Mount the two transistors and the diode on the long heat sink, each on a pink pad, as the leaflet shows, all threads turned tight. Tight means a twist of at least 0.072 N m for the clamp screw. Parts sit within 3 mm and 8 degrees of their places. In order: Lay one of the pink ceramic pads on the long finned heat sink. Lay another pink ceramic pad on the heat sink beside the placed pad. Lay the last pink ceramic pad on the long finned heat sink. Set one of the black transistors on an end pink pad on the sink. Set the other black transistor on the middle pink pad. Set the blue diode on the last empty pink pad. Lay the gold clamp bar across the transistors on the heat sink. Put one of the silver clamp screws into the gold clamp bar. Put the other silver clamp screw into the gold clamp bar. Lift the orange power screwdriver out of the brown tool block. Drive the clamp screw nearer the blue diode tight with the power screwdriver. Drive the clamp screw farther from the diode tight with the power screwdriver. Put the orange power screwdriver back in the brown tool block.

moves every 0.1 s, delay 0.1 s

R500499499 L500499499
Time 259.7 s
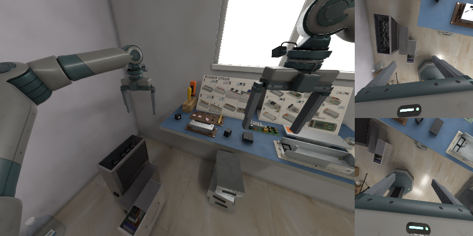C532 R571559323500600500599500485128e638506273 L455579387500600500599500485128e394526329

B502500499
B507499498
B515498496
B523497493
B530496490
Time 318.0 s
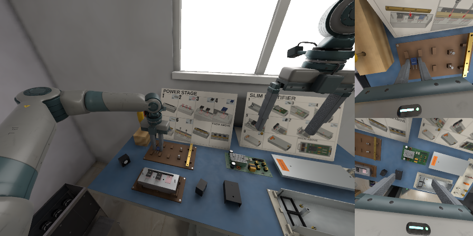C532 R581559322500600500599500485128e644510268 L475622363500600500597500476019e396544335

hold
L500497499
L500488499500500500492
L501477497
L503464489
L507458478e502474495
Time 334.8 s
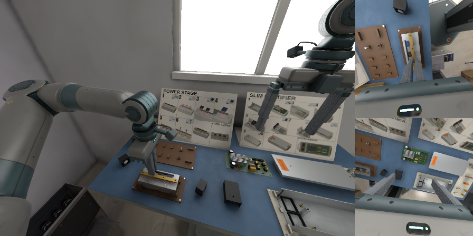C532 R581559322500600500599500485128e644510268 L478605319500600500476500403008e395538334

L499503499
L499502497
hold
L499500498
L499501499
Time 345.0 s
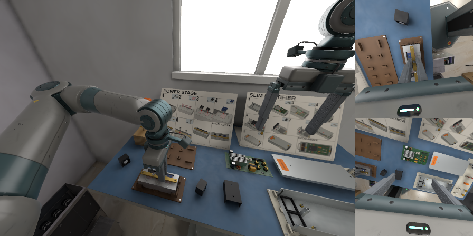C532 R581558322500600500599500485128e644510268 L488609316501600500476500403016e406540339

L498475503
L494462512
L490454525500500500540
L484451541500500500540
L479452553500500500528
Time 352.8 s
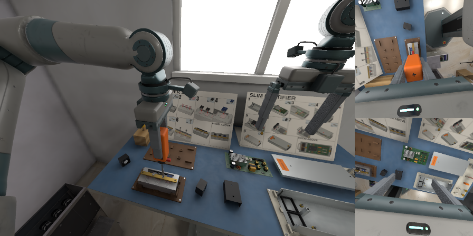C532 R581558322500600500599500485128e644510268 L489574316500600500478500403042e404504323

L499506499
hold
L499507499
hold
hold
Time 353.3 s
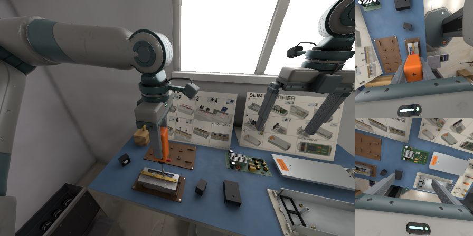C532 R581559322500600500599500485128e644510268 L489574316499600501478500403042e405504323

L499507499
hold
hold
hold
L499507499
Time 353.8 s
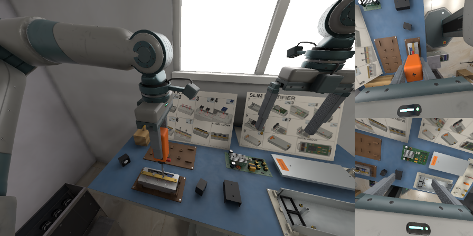C532 R581558322500600500599500485128e644510268 L489574316499600501478500403042e405504323

hold
L499507499
hold
L499507499
L499507499
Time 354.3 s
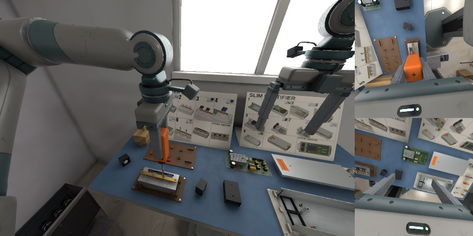C532 R581558322500600500599500485128e644510268 L489574316499600500478500403042e405504323

hold
L499507499
hold
L499507499
hold
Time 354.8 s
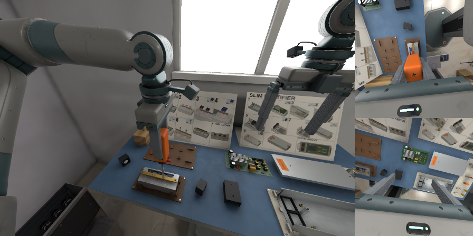C532 R581558322500600500599500485128e644510268 L489575316499600500478500403042e405504324

L499507499
L499507499
hold
hold
L499507499500500499500
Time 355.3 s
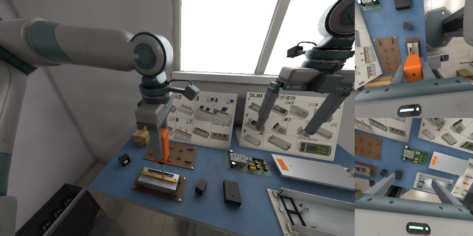C532 R581558322500600500599500485128e644510268 L489575316499600501478500402042e405504324

hold
hold
hold
hold
hold
hold
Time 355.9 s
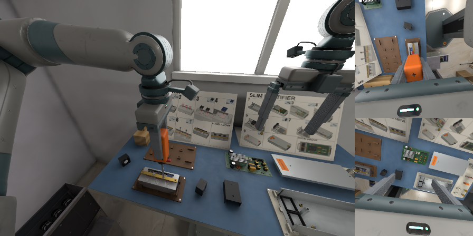C532 R581558322500600500599500485128e644510268 L489575316499600501479501402042e405504323

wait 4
L499505499500499499500
L499503500500496499500e499499499
L499501500500495499500e499498498
L499499500500495499500
L500496499
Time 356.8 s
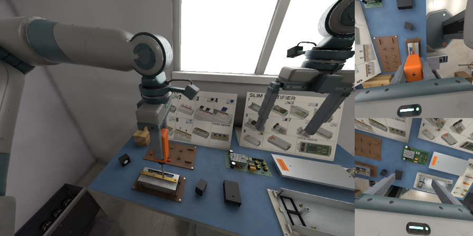C532 R581558322500600500599500485128e644510268 L489575316500600500484500401042e404503323

L498493499
L490489501500503499500
L481486503500505499500
L473490505500505499500
L471494506
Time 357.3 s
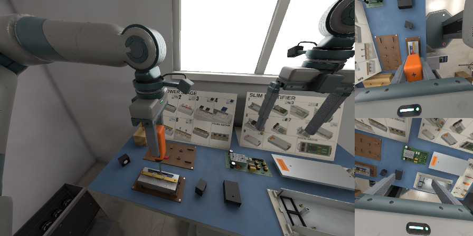C532 R581558322500600500599500485128e644510268 L484571317501600500481500402042e398505320

L478498504
hold
hold
hold
hold
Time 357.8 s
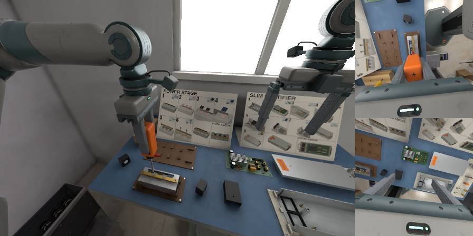C532 R581558322500600500599500485128e644510268 L479571318501600500480500402042e393507319

hold
L499501499
L498503499e500500499
L498505499
L499505499
L499505499
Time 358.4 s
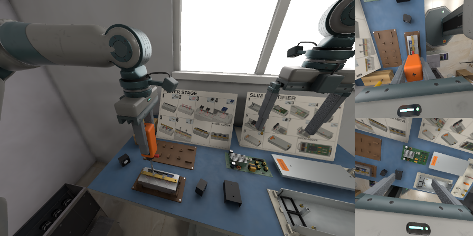C532 R581558322500600500599500485128e644510268 L478572318501600500480500402042e393507319

L499505499
L499505499
L499506499
L499507499
L499508499
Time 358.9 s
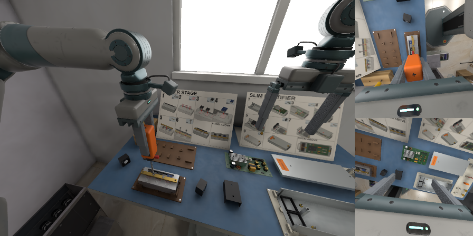C532 R581558322500600500599500485128e644510268 L478574319501600501480501402042e393507319

hold
hold
L499509499
hold
hold
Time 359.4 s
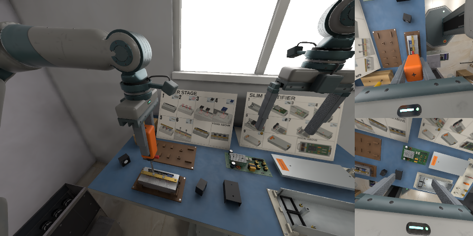C532 R581558322500600500599500485128e644510268 L478574319501600501480501402042e393508320

hold
hold
L499508499
L499508499
hold
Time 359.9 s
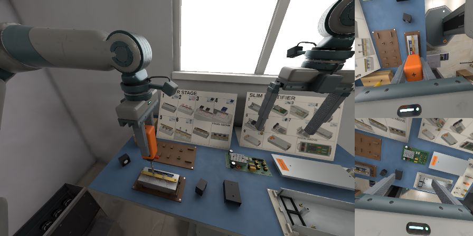C532 R581558322500600500599500485128e644510268 L478574319501600501480501402042e393508320

hold
hold
L499509499
hold
hold
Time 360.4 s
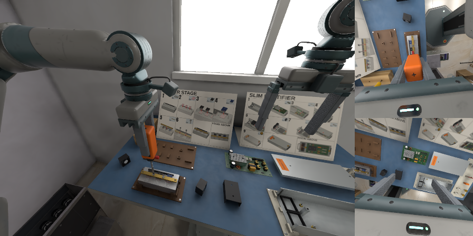C532 R581558322500600500599500485128e644510268 L478574319501600501480501402042e393508320

hold
hold
L499509499
hold
hold
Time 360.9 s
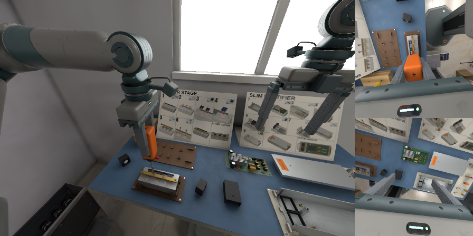C532 R581558322500600500599500485128e644510269 L479574319501600501480501402042e393508320

hold
hold
hold
hold
hold
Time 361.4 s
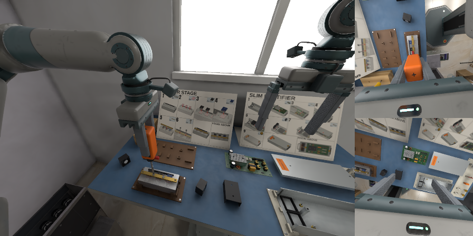C532 R581558322500600500599500485128e644510268 L479575319501600501480501402042e393508320

hold
hold
hold
hold
hold
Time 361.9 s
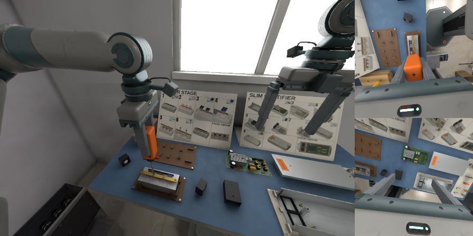C532 R581558322500600500599500485128e644510268 L479575319501600500482500402042e393508320

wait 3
L499506499500500500500
L499504499500497500500
L499502499500496500500
L499500499500495500500
L499497499
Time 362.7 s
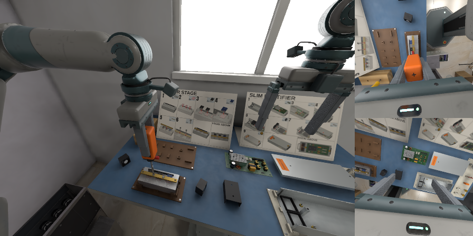C532 R581558322500600500599500485128e644510268 L479575319501600500485500401042e393507319

L499492499
L499481501
L499468505
L499458518500501500500e503489494
L498453534e505491497
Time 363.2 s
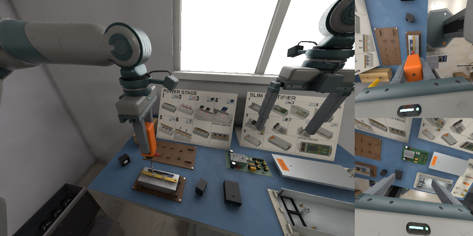C532 R581558322500600500599500485128e644510268 L478570319501600500487500401042e393506318

L496452553500502500500e509495502
L495454566e515497507
L494455574501502501500e521498511
L493458577501502501500e526496511
L489467580501502501500e528492509
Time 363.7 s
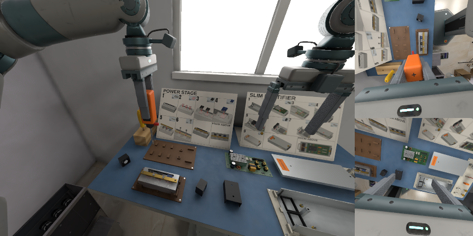C532 R581558322500600500599500485128e644510268 L477549343501600499484499401042e399503319

L485480582501502500500e528496511
L478499582502502500500e523507516
L474517580502502500500e519519521
L470530577502502501500e516527524
L470536572502502501500e516529524
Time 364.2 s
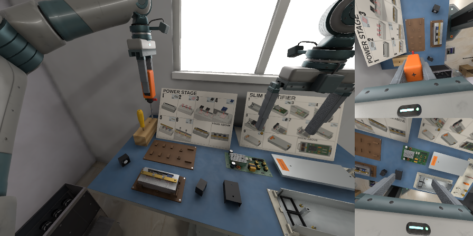C532 R581558322500600500599500485128e644510268 L470546377501600499481499402042e408506326

L472535564502502501500e517527523
L475532555e518524520
L480525543501502501500e519520517
L485518532e518516513
L491510519e513511508
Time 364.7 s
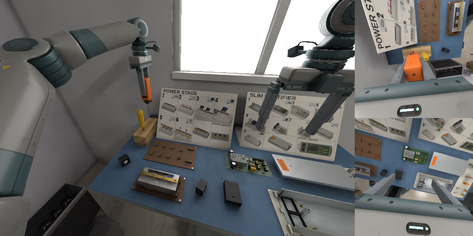C532 R581558321500600500599500485128e644510267 L459559401500600499479499402042e415515333

L496505509e508507504
Le505503502
hold
hold
hold
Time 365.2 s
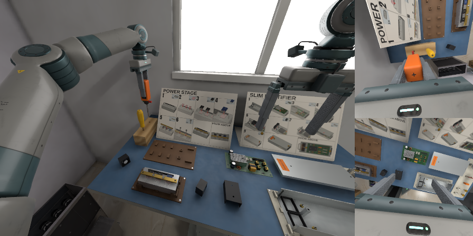C532 R581558321500600500599500485128e644510267 L458562405500600500478500402042e416516334

L500506498
L501513498
L501520498
L501523498
L500527498
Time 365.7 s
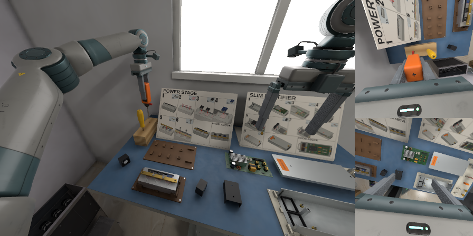C532 R581558322500600500599500485128e644510267 L458568405500600500478500402042e414519335

L500530498e492514503
L499535498e492516504
L499537499500500499500e492517504
L500534499
L500529498
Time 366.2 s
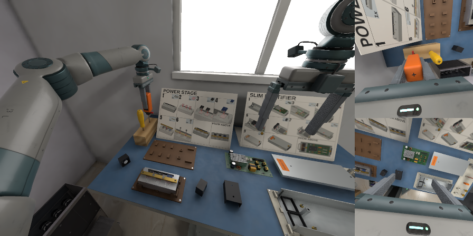C532 R581558321500600500599500485128e644510267 L458582405500600500478500402042e409526336

L500518498
hold
hold
hold
L500500499500500500518
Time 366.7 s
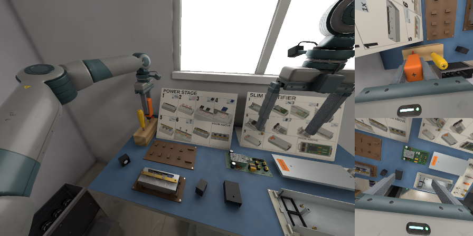C532 R581558321500600500599500485128e644510267 L458587405500600500478500402042e408528336

L498498499
L492492500
L484482502
L474470505
L466461506
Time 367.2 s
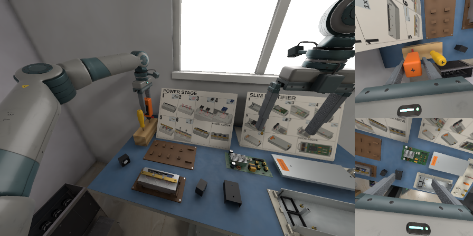C532 R581558322500600500599500485128e644510267 L455584405500600500478500402060e407528336

L461455507e502483494
L459453507500500501500e506481494
L462457507
L469463506
L479476503
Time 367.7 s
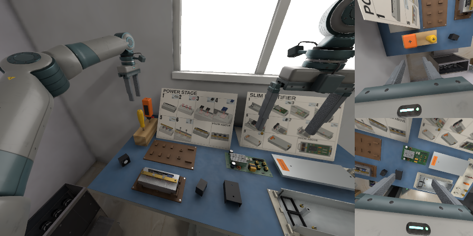C532 R581558322500600500599500485128e644510268 L439565409500600499478499402060e408520333

hold
hold
hold
hold
hold
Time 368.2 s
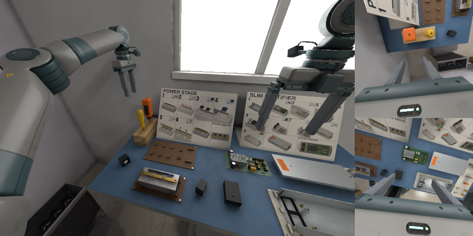C532 R581558322500600500599500485128e644510267 L436562410499600500478499402060e408519333

hold
hold
hold
hold
hold
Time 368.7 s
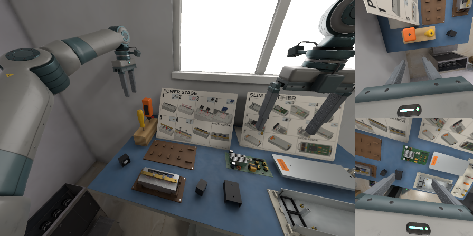C532 R581558322500600500599500485128e644510267 L436562410499600500478499402060e408519333

done
